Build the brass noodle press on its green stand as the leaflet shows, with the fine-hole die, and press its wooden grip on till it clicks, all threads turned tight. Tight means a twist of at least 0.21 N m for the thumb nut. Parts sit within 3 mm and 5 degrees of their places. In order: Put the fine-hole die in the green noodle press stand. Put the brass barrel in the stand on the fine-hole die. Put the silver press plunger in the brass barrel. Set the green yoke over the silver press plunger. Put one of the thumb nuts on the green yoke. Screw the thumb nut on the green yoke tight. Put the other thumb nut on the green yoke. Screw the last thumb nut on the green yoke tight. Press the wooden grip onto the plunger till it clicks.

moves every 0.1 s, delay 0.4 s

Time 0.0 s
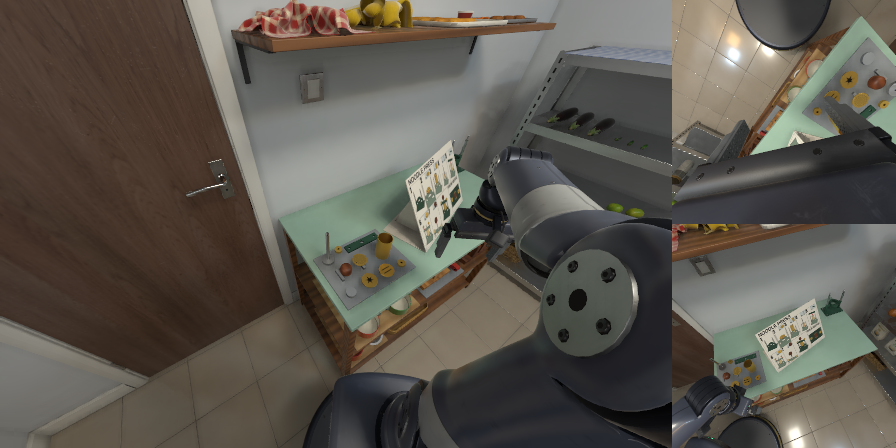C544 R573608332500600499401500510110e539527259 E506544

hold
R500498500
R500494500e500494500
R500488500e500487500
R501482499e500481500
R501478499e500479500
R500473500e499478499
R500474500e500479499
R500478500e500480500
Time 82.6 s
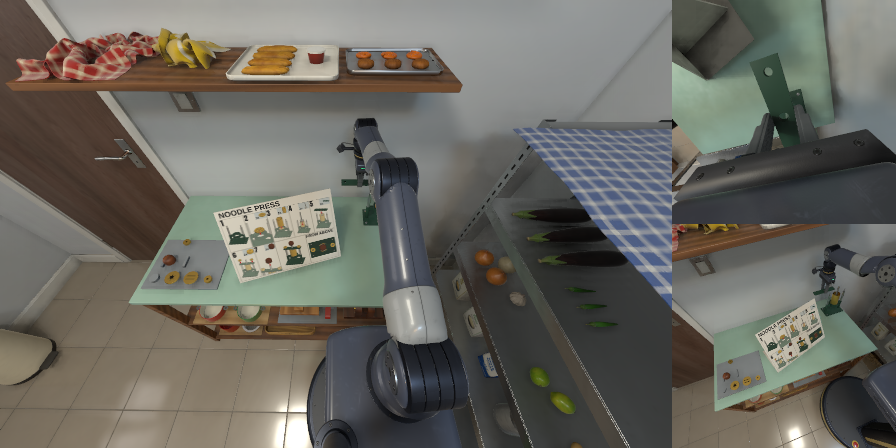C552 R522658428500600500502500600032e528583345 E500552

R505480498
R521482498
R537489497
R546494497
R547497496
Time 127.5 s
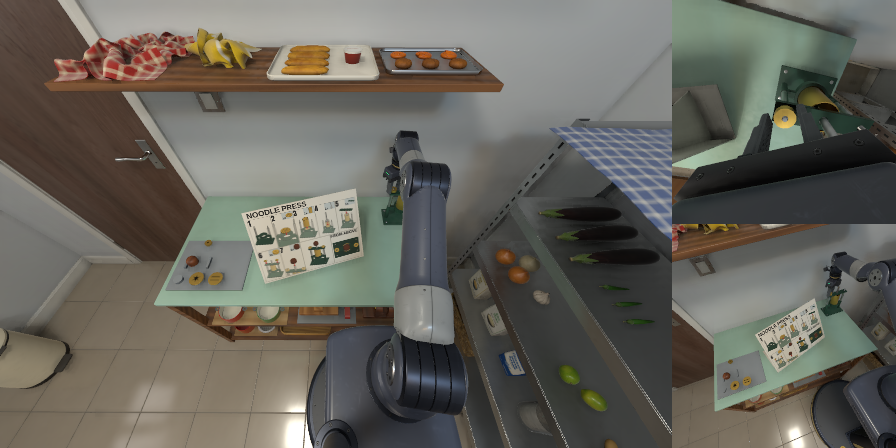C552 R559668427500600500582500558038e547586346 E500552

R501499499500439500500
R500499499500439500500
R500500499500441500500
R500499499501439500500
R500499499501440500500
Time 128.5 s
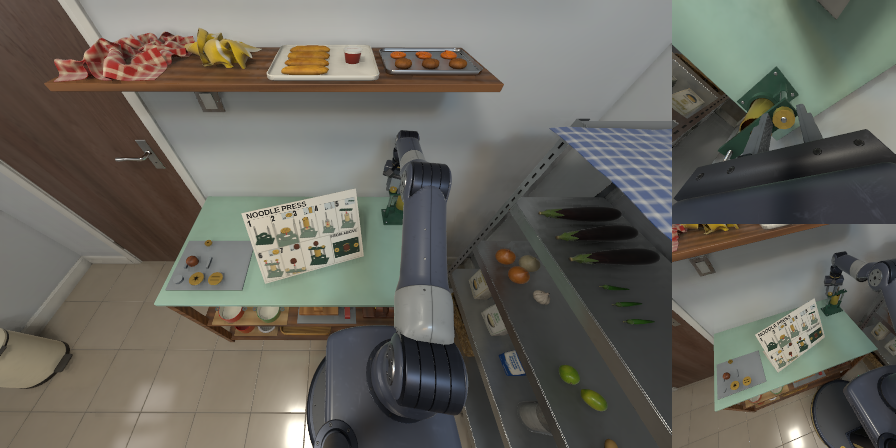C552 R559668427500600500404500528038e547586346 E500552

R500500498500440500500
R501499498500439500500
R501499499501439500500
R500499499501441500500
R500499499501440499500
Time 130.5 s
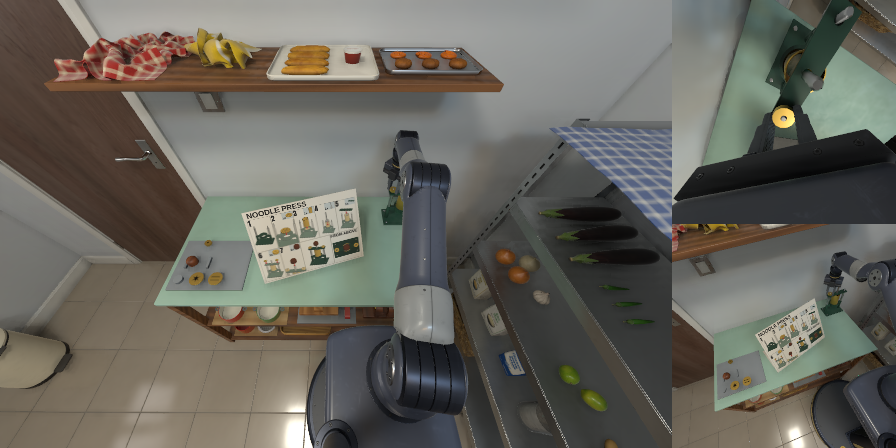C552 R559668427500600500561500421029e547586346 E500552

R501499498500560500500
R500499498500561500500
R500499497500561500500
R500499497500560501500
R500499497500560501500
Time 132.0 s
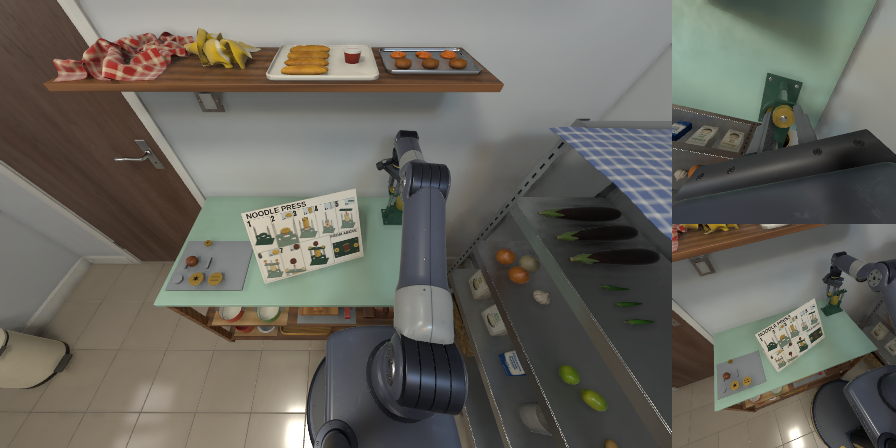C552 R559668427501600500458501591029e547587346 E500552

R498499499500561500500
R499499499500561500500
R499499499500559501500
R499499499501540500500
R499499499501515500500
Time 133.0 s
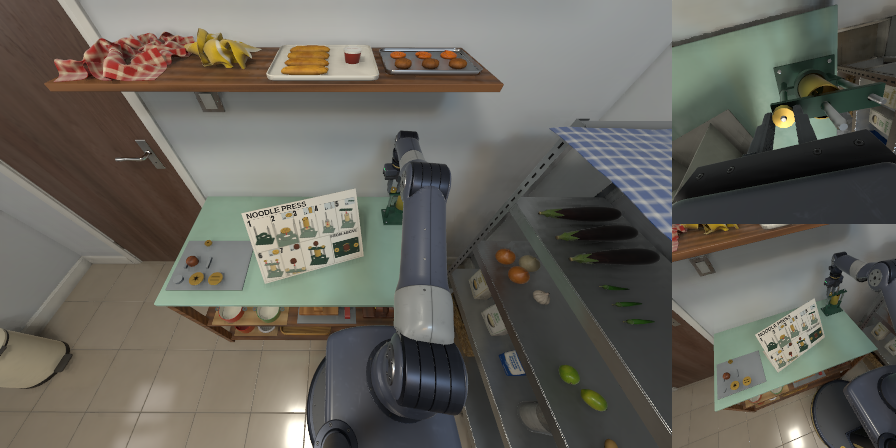C552 R559668426500600500600500508029e547586346 E500552

hold
R501499499500491500500
R501499499500471500500
R500500499500454500500
R500500499500447500500
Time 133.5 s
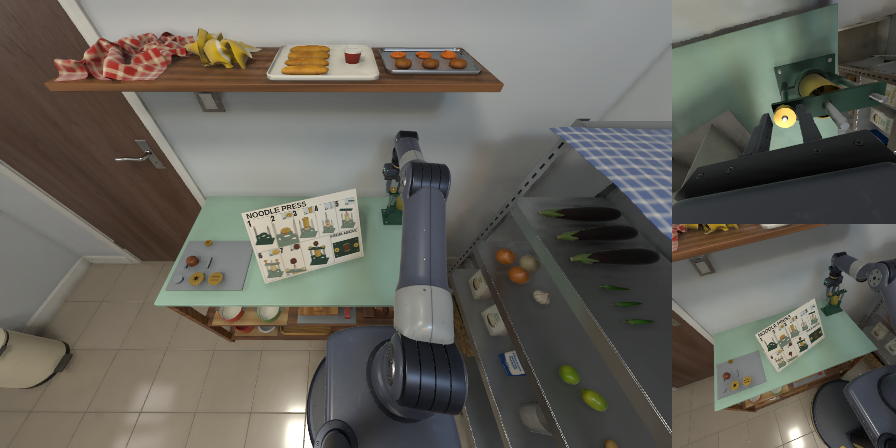C552 R559668426500600500600500507037e547586346 E500552

R500499499500447500500
R500499499500446500500
R500499499500446500500
R500499499500447500500
R501499499500446500500
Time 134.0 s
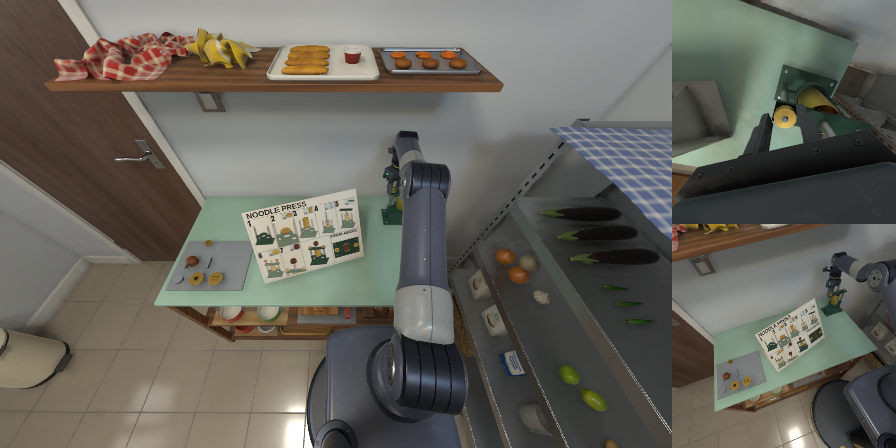C552 R559668426500600500579500561037e547587346 E500552

R501499499500445500500
R500499499500446500500
R500499499500447500500
R500499499500446500500
R500500499500447500500
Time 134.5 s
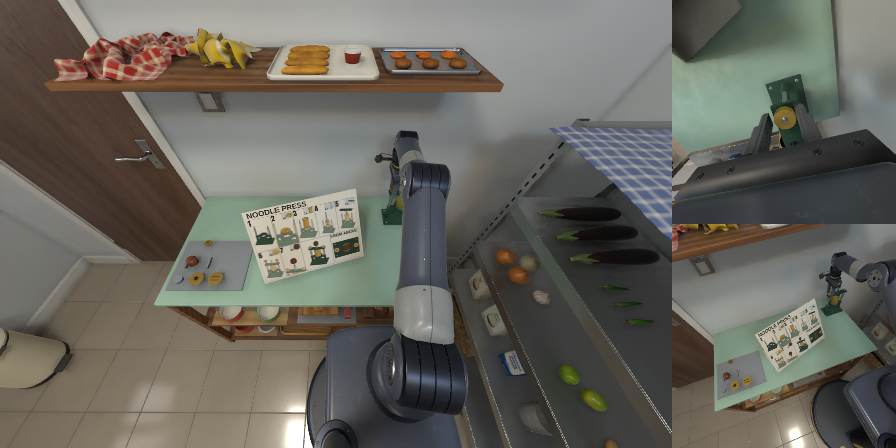C552 R559668427500600500490500600037e547587346 E500552

R500500499500455500463
R500499499500476500500
R500499499500493500500
hold
R500499499500509500500
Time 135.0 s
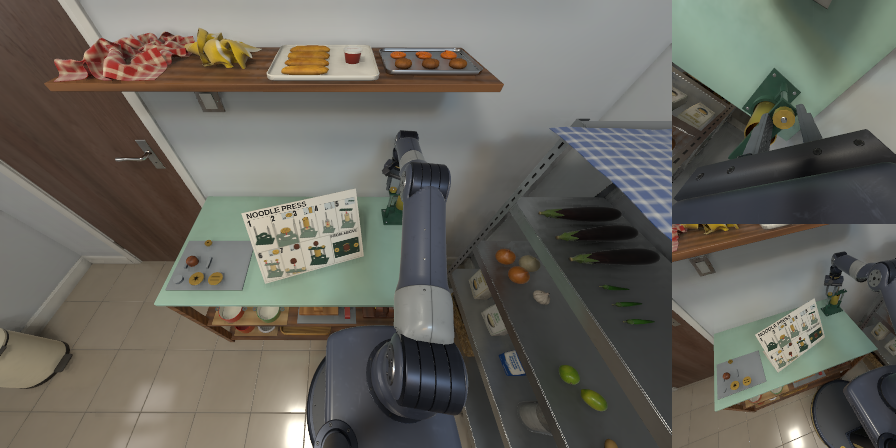C552 R559668427500600500410500544037e547587346 E500552

R500499499500531500500
R500499499500550500500
R500499499500558501500
R500499499501554501500
R500499498501539500500
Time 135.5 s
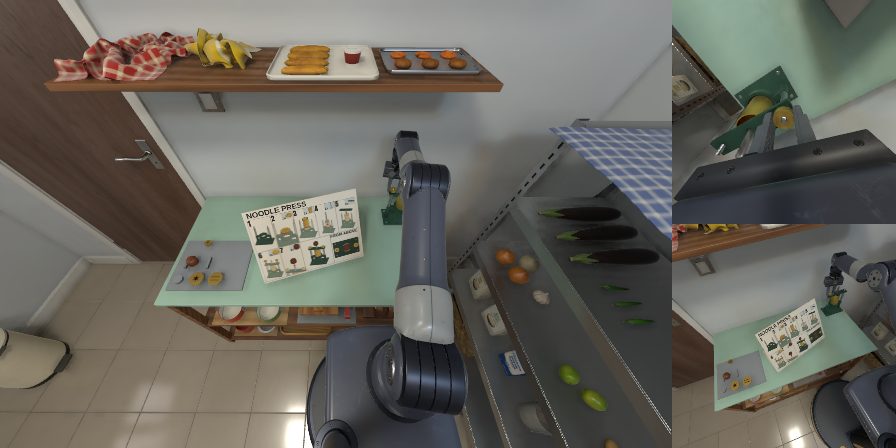C552 R559668427500600500404500529027e547587346 E500552

R500499498500527500500
R500499498500523501500
R500499498500522501500
R500499498500521501500
R500499498500521501500
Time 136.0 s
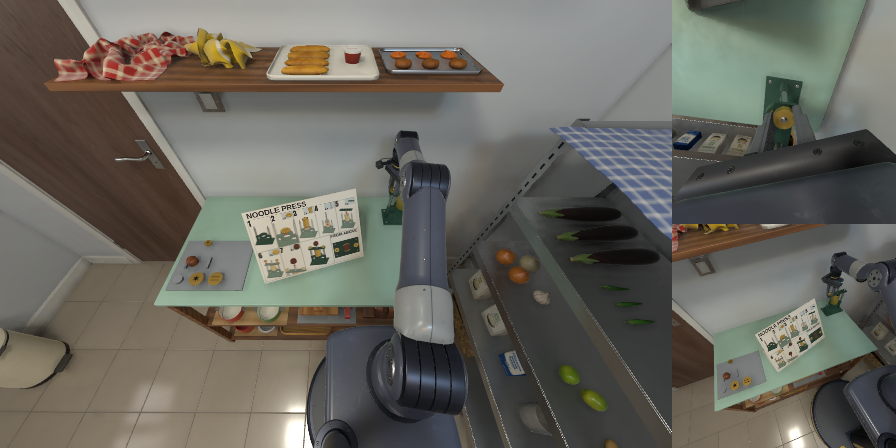C552 R559668427500600500462500592027e547587346 E500552

R500499498500521501500
R500499498500522501500
R500499498500522501500
R500499498500521500500
R500499498500521500500
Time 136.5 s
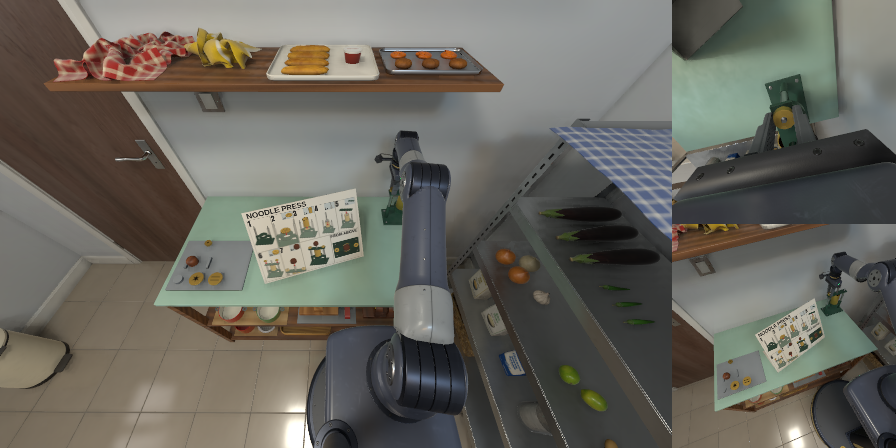C552 R559668427500600500502500600027e547587346 E500552

R500499498500521500500
R500499498500521500500
R500499498500522500500
R500499498500522500500
R500499498500522500500
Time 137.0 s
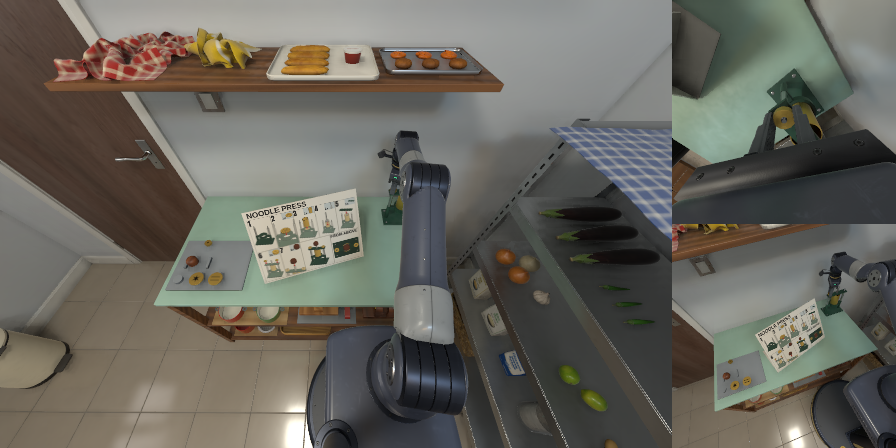C552 R559668427500600500542500591027e547587346 E500552

R500499498500522500500
R500499498500520500500
R500499499500497500500
hold
hold
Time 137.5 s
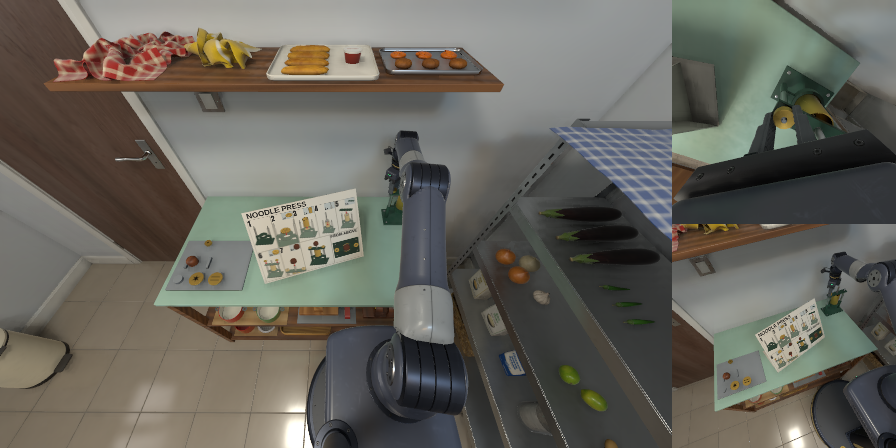C552 R559668427500600500574500568027e547587346 E500552

hold
hold
R500499499500499500512
hold
hold
hold
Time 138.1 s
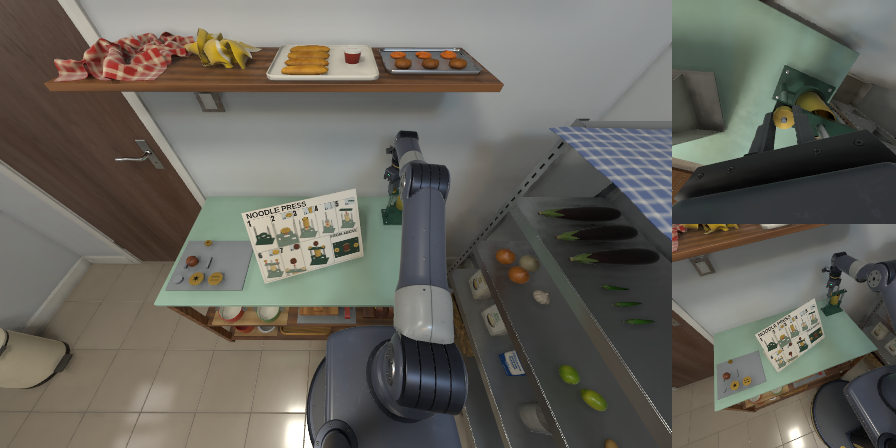C552 R559668427500600500578500562027e547587346 E500552

R500498499
R500488499
R499477499
R489471497
R475472497500500500505
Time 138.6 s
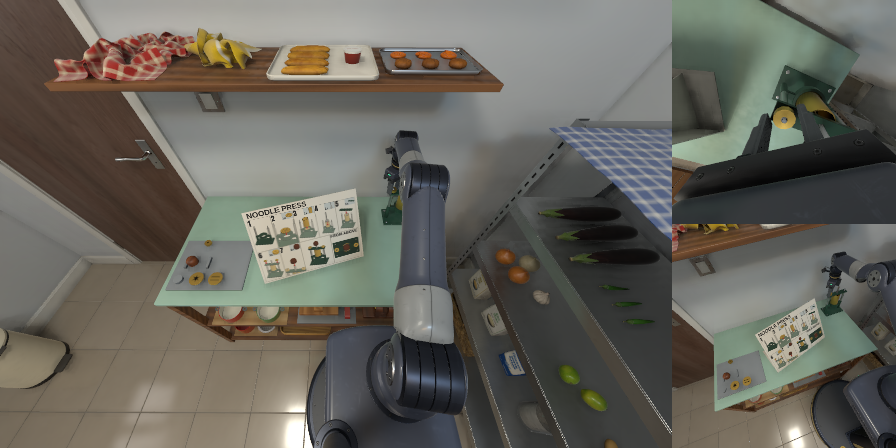C552 R559668427501600500578500563039e547587346 E500552

R461487495
R451503495
R446510494
R447511494
R446511494
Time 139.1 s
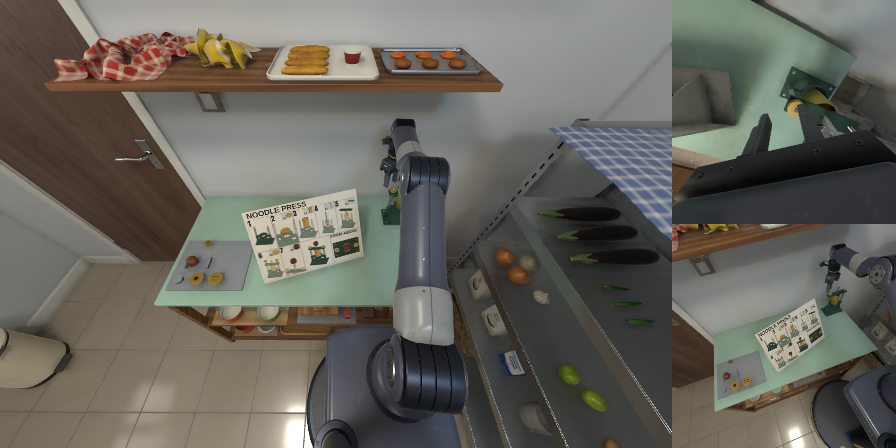C552 R552657426501600500578500563044e544581344 E500552

R446511495
R447513494
R448516494
R454525495
R463533496
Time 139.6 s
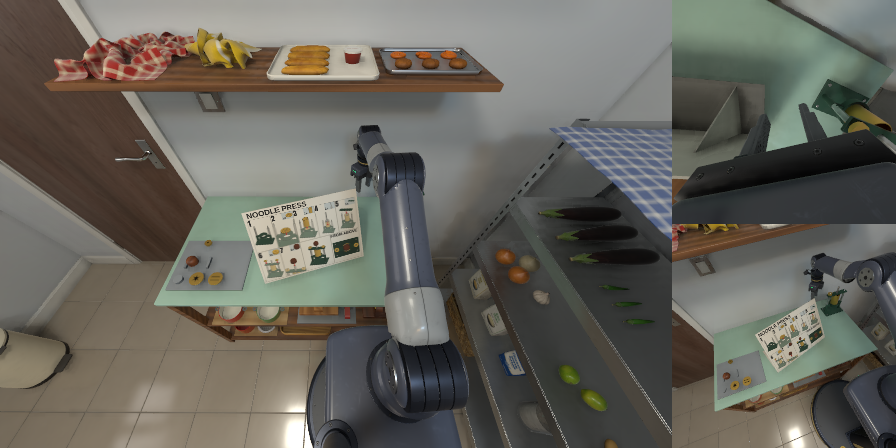C552 R523663424501600500578500563044e530578343 E500552

R475539497
R487538498
R496529499
R500519499
R501512499
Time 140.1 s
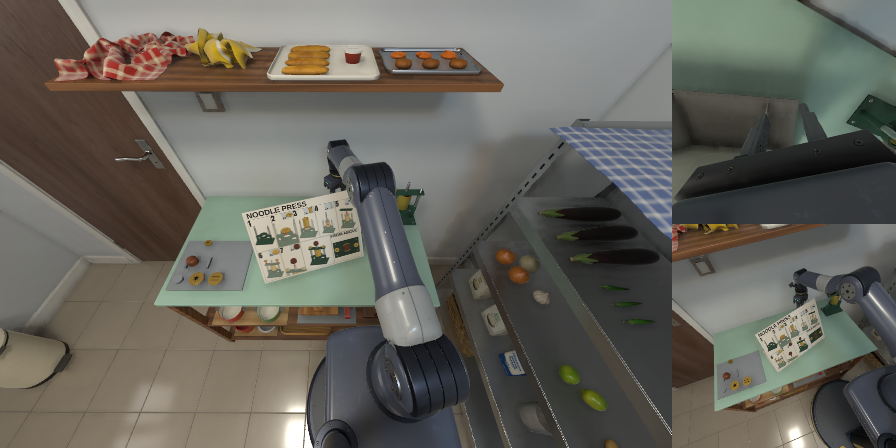C552 R499676422501600499578500563044e516586345 E500552

R501507499
hold
R501500499
hold
hold
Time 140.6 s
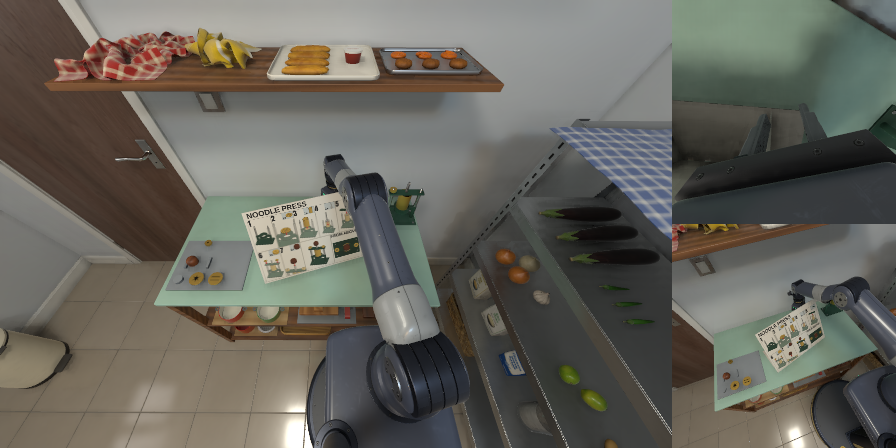C552 R497689422501600500578500563044e514595347 E500552

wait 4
B500502500
B500510500
B500521500
B499533500
B499543500
R500499499 B499551500
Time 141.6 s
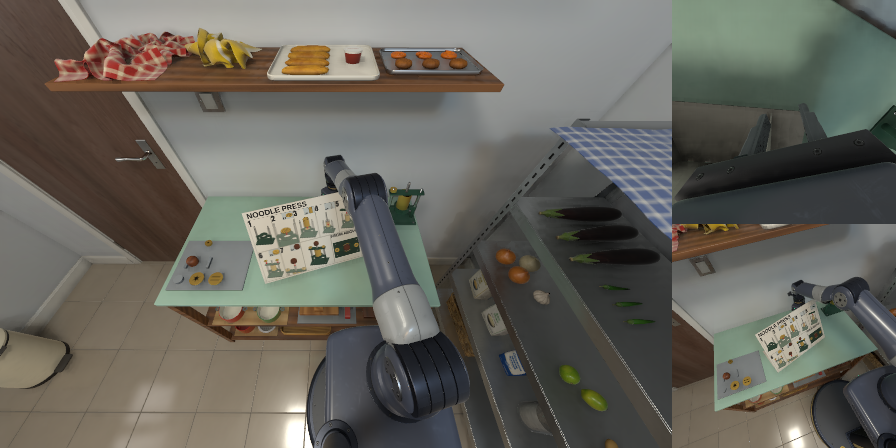C552 R496689422501600500578500563044e514596347 E500552

B499558500
B499563500
B499566500
B499567500
B499563500
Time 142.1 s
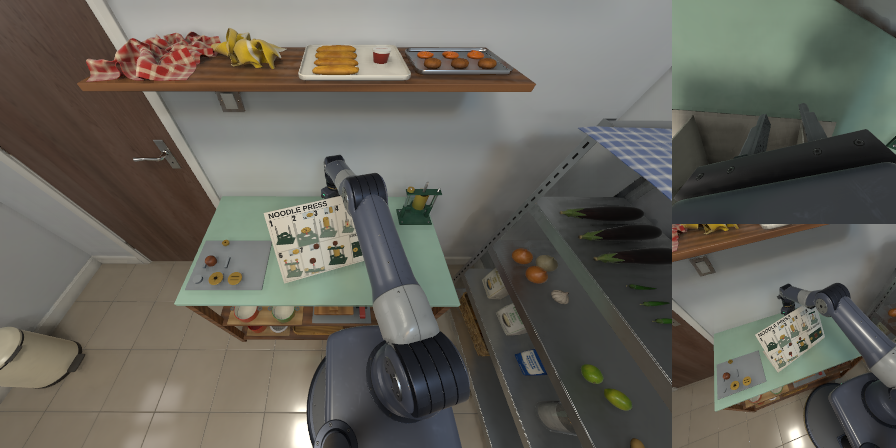C552 R497689422501600500577500563044e517596347 E500552

B499559500
B499552500
B499545500
B499536500
B499524501
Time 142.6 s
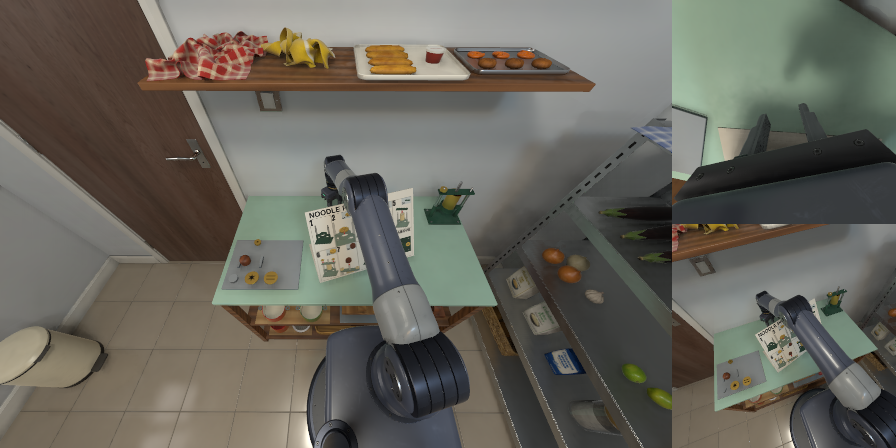C552 R497689422501600500578500563044e518596347 E500552

B500512500
hold
hold
hold
hold
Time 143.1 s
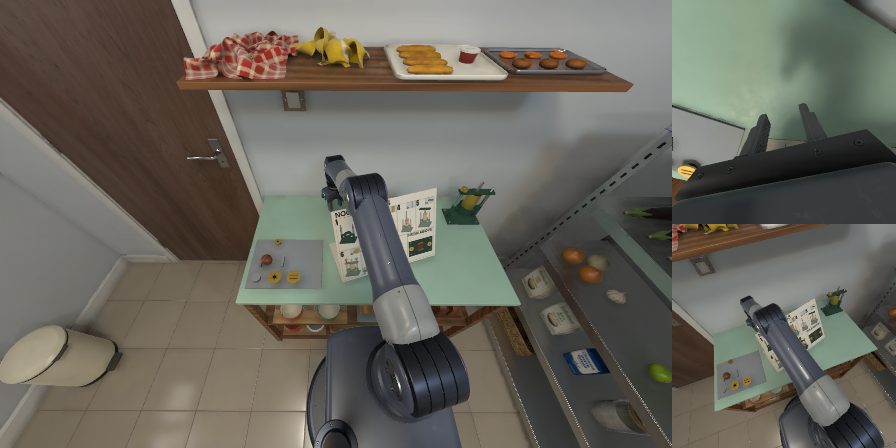C552 R497689422501600500578500563044e516595347 E500552

R496500497500492500500
R492501494500483500500
R487501492500475500500
R484501490500469500500
R482502489500465500500
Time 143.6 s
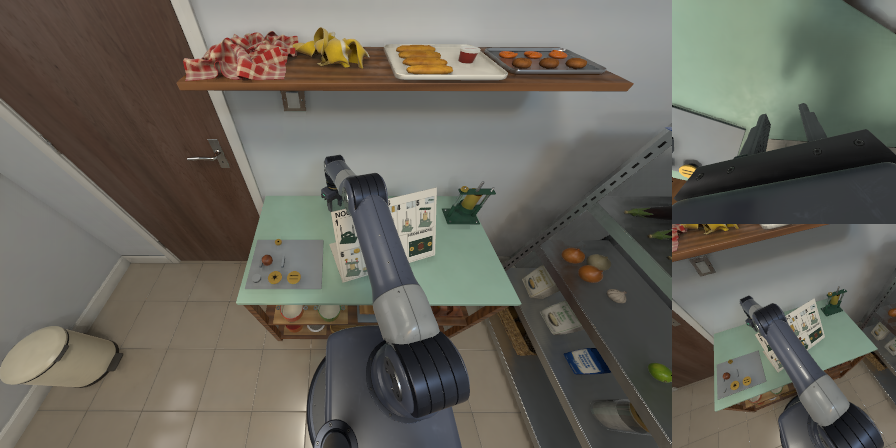C552 R497689422501600500577500564044e514596347 E500552

R481503489501463500500
R480503489501463500500
R481502488500463500500
R481502488500463500500
R482502489500464500500
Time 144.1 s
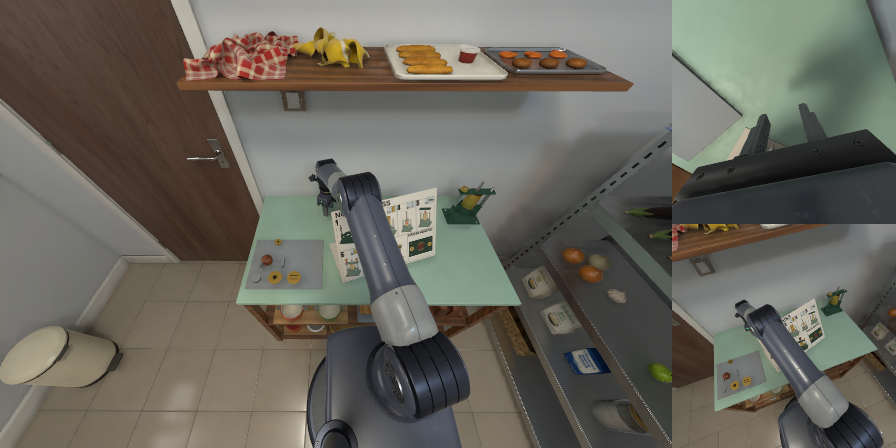C552 R488691417501600500532500595044e510594345 E500552

R481503488500463500500
R481503489500463500500
R480502489500463500500
R481502489500464500500
R481503488500464500500
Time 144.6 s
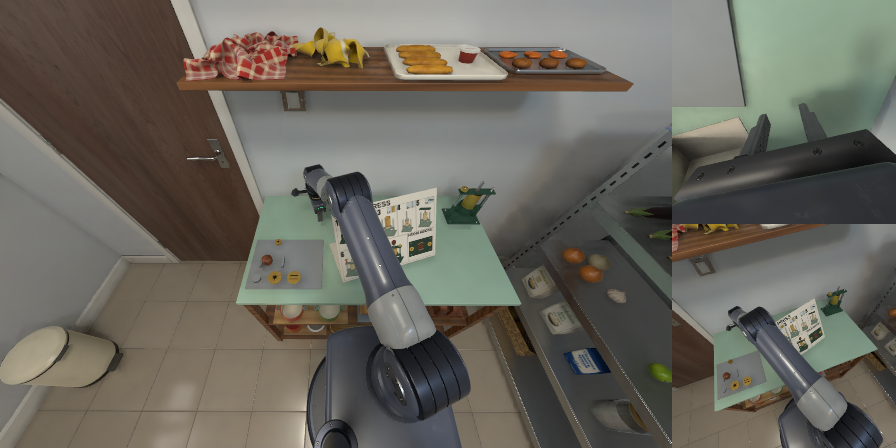C552 R478693412501600501465500594044e504592343 E500552

R481503488500463500500
R481503488500463500500
R481502489500464500500
R481502489500464500500
R481503488500463500500
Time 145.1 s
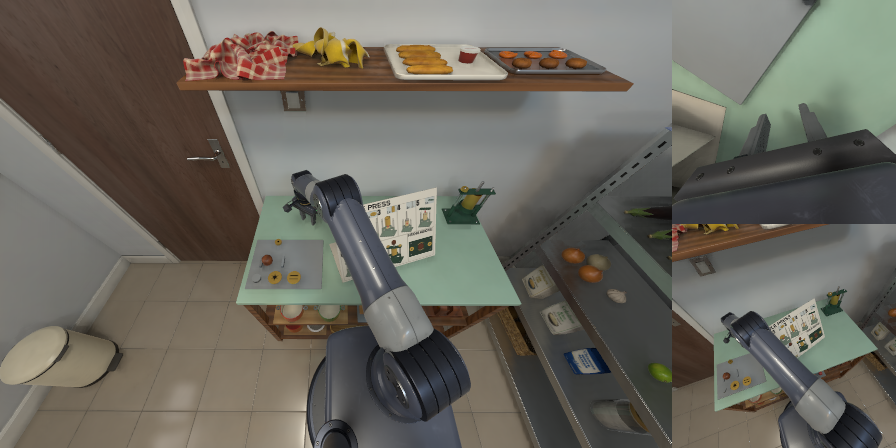C552 R467695406501600501413500549044e498592340 E500552

R481503488500463500500
R482503489500464500500
R482502489500464500500
R481502488500463500500
R480502488500464500500
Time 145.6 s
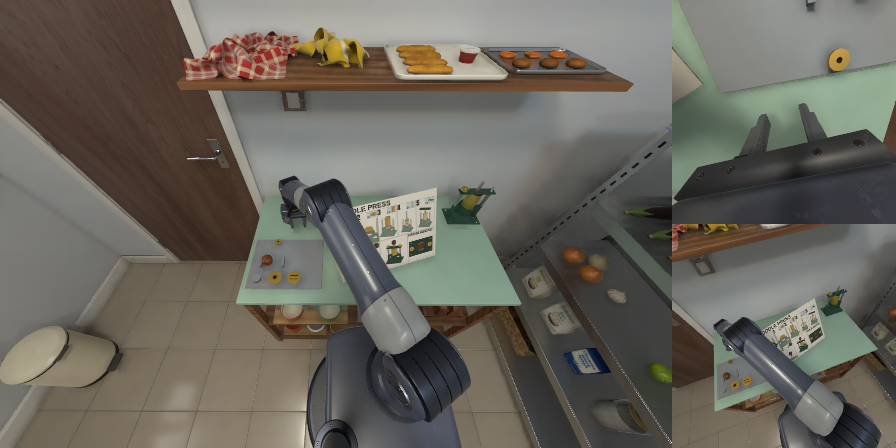C552 R456697400500600501402500482044e492593337 E500552

R481503489500464500500
R482503489500463500500
R482502489500464500500
R483501490500469500500
R486502491500474500500
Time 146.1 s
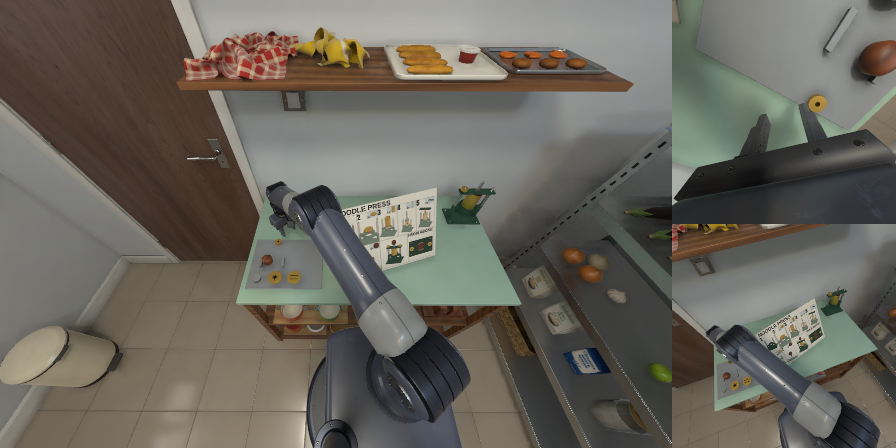C552 R445699395500600500435500424044e486595334 E500552

R491501494500480500500
R494500495500487500500
R497499497500493500500
R498499498500496500500
hold
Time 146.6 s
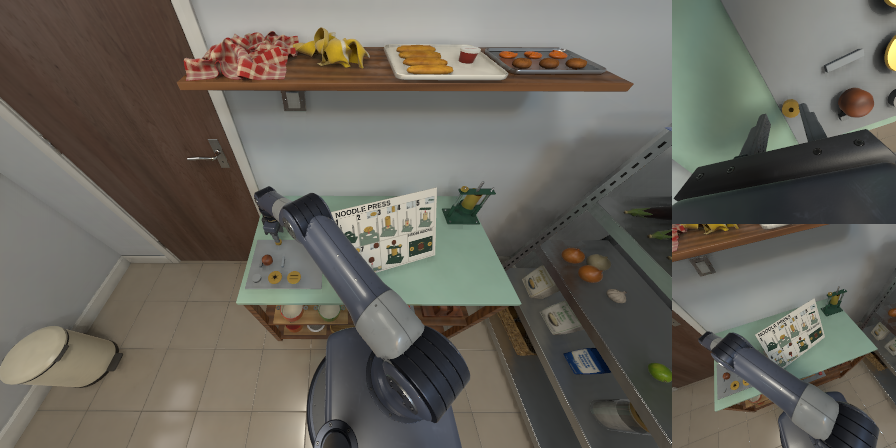C552 R436701390500600500488500401044e481599332 E500552

R501499499500499500500
hold
R501499499
R501501499
R500509498
